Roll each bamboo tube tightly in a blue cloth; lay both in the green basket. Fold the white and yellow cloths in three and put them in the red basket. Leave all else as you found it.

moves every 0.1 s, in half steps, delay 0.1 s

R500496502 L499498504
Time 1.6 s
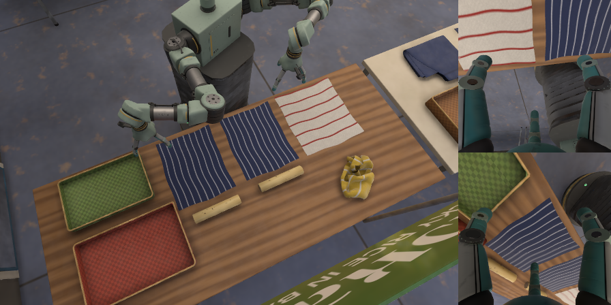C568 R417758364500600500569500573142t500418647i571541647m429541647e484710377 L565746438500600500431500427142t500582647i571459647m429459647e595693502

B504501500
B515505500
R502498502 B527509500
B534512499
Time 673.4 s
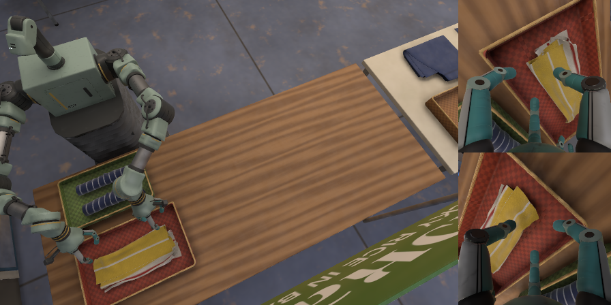C568 R361776254519591464450540577070t500457647i537521647m463521647e287729308 L424774285518593467543462418069t500543646i537478647m463479646e436704371

R490452519504506501500 L501458518
R488452518504508501500 L501456516502502500500
R488452518 L501456516502504500500
R488452518502508500500 L501456516
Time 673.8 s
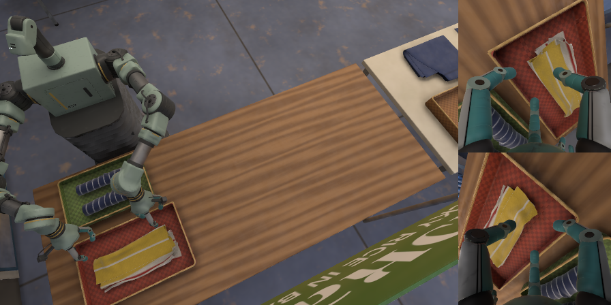C568 R360769257518592466453539579070t500457647i537521647m463521647e286724308 L424767288517593467542463417069t500543646i537478647m463479646e438700373

R491452517502506500500 L501456516502504502500
R491452517504508501500 L503456517
R491452517 L503454517502502500500
R491452517504506501500 L503456517502504500500
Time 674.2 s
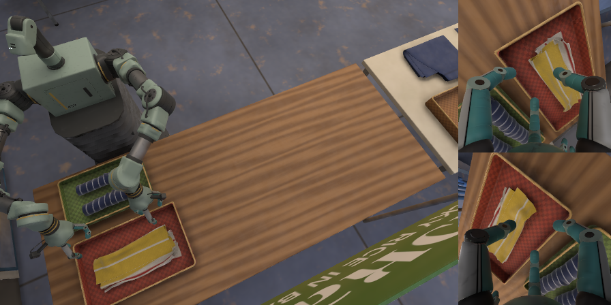C568 R358762259517593466456537581070t500457647i537521647m463521647e285719309 L424761290515593468541464416069t500543646i537478647m463479646e438696375

R489452516502506500500 L501456516
R489452514502508500500 L503456517e496476509
R491454515502506500500 L503460515500502500500
R493458513502506498500 L503464515502502500500
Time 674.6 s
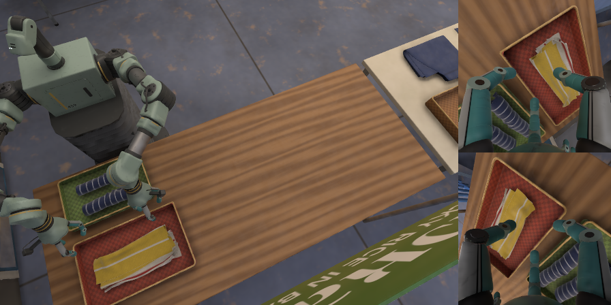C568 R357756261516593467458536583070t500457647i537521647m463521647e284714309 L425755292515594468540465415069t500543646i537478647m463479646e439692378

R494464511502504500500 L502470513
R495472507502504500500 L502476511502502500500
L500482508
R497490504
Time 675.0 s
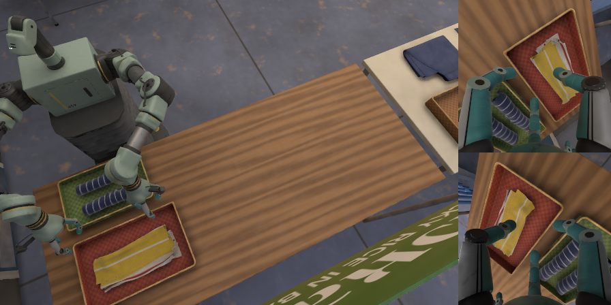C568 R355750263515594468461535585070t500457647i537521647m463521647e284710310 L425749294514594469539466415069t500543646i537478647m463479646e439689380

R499494504
hold
L500498502
hold
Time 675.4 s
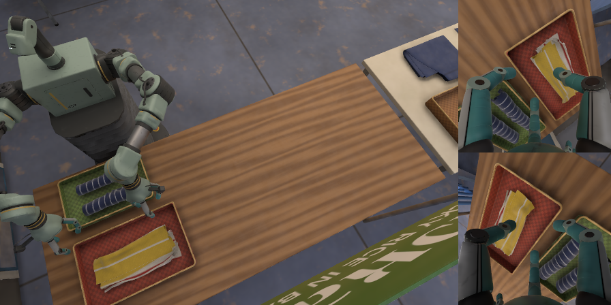C568 R355749263514594468461535586070t500457647i537521647m463521647e284710310 L425748294514594469539466414069t500543646i537478647m463479646e439688380

hold
hold
L500498502
hold
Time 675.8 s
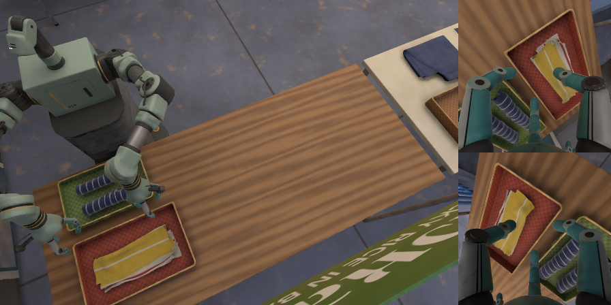C568 R355749263514594468461535585070t500457647i537521647m463521647e284710310 L425748294514594469539466414069t500543646i537478647m463479646e439688380

hold
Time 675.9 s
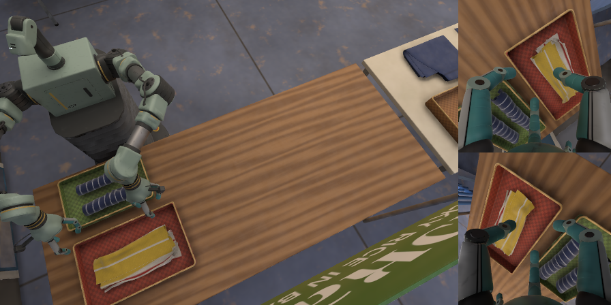C568 R355749263514594468461535585070t500457647i537521647m463521647e284710310 L425748294514594469539466414069t500543646i537478647m463479646e439688380

hold
hold
hold
hold
L500498502
done
